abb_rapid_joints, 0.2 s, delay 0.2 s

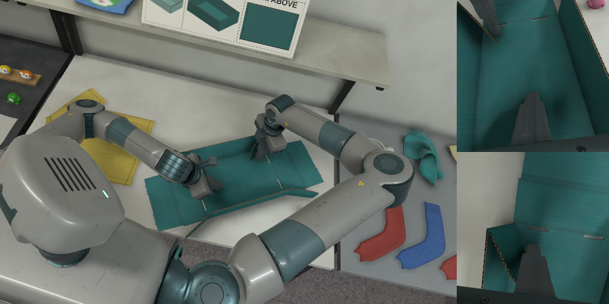R joints 104 45 -120 104 -85 68 -72, 598 -282 790, 1 0 -100, -80 -61 -1, 0. L joints 62 6 -85 124 -144 87 56, 443 -182 780, 35 -47 -81, -80 -60 0, 0. Torso joints 591. Base. Camera -39 -209 1745, 54 3 -84, 28 -95 14
T_ROB_R: MoveAbsJ [104.1,45.0,-119.5,103.8,-85.0,68.5,-71.8], vmax, fine, tool0;
T_ROB_R: g_MoveTo 0.0;
T_ROB_L: MoveAbsJ [62.2,6.3,-85.2,124.0,-143.7,86.5,56.5], vmax, fine, tool0;
T_ROB_L: g_MoveTo 0.0;
Set_torso [590.5];
Set_base [0.0,0.0,0.0];

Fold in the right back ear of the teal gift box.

T_ROB_R: MoveAbsJ [104.2,49.4,-119.6,97.6,-83.3,69.9,-82.6], vmax, fine, tool0;
T_ROB_L: MoveAbsJ [62.0,6.3,-85.5,123.4,-143.8,86.5,56.3], vmax, fine, tool0;
